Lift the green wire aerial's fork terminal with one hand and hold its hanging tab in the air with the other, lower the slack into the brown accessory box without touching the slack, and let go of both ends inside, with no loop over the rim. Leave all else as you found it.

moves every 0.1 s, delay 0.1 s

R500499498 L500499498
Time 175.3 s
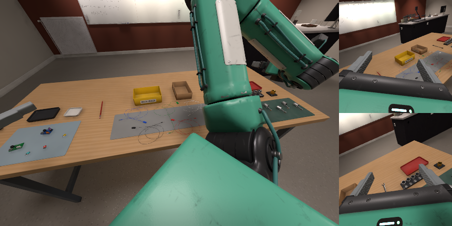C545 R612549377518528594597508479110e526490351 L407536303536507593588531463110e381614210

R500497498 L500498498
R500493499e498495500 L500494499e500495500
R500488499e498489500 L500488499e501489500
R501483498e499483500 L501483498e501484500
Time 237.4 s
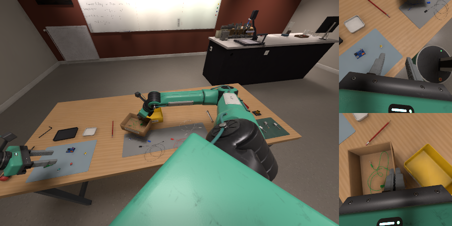C545 R454635376446582521536500593002e575585365 L369624304540580545575500434051e366597189

R546498528500517500500
R547498527500517500500
R547499527500517500500
R547499527500516500500
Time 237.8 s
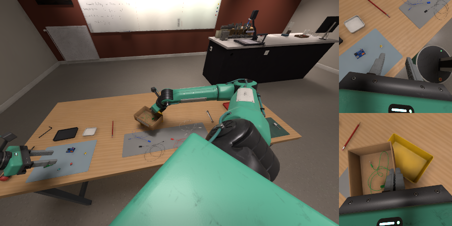C545 R472634388452582533556500583002e590574361 L369624304540580545575500434051e366597189

R547499527500517499500
R547499527500517499500
R547499527500517500500
R548499527500517500500
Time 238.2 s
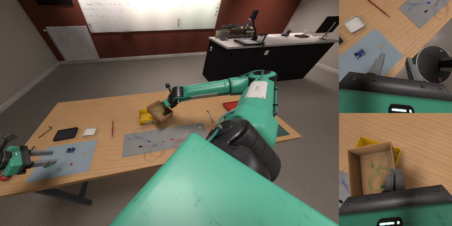C545 R495635402464582545578500563002e600561356 L369624304540580545575500434051e366597189

R548498526500517500500
R548498526501517500500
R547498526501516500500e508487492
R545502525500516500500
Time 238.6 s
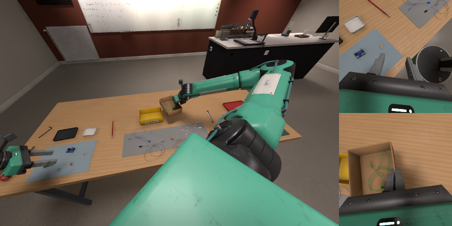C545 R517635415477582553591500540002e606549351 L369624304540580545575500434051e366597189

R542505523500515500500
R535513518500512499500
R526521514500509500500
R515529508500505500500
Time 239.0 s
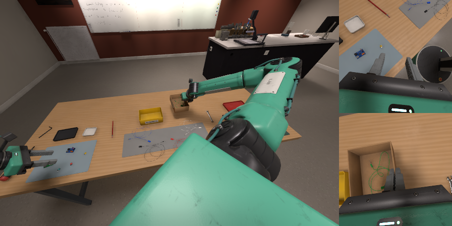C545 R533639425488582556598500521002e608546349 L369624304540580545575500434051e366597189

R506534502
R501533499
R500528498
R500520498
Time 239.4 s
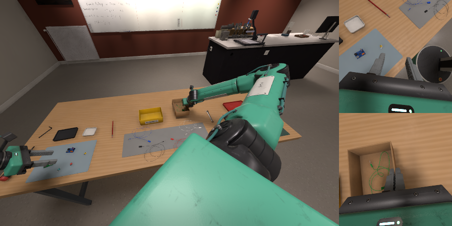C545 R536654426490582556598500518002e605553352 L369624304540580545575500434051e366597189

R500511498
R500506498
R501503499
hold
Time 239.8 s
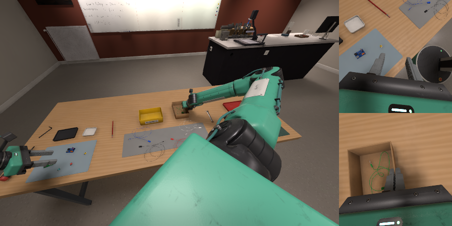C545 R536660426490582556598500518002e603557353 L369624304540580545575500434051e366597189

R500499498
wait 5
R500498498
hold
hold
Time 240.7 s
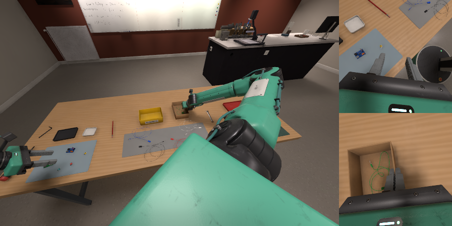C545 R536660426490582556598500518002e603557353 L369624304540580545575500434051e366597189

hold
R500500499
R500501499
R500502498
R500502498500501501500
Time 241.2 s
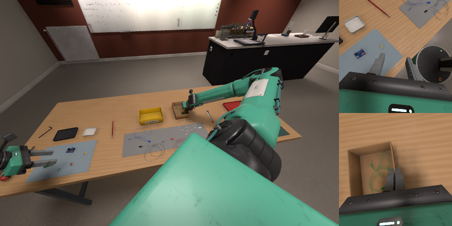C545 R536661426490582556598500518002e603558353 L369624304540580545575500434051e366597189

R500502498
R500498498500500500500
hold
R500498499501500500500
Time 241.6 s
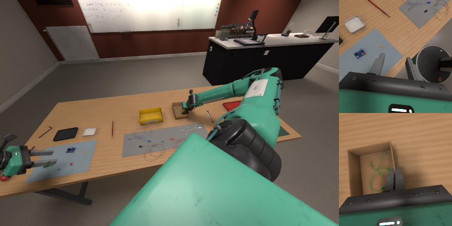C545 R536661426490582556598500518002e603558354 L369624304540580545575500434051e366597189

hold
hold
hold
R500499499500500500516
hold
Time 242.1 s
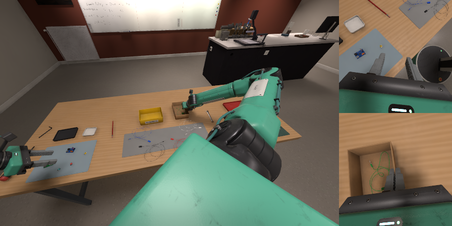C545 R536661426490582556598500518002e603558354 L369624304540580545575500434051e366597189

R500498499501500500500
hold
hold
hold
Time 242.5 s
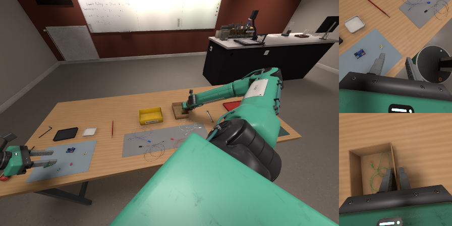C545 R536661426490582557598500518018e603558354 L369624304540580545575500434051e366597189

R500494498
R500487498
R500478498
R501472497500500500506
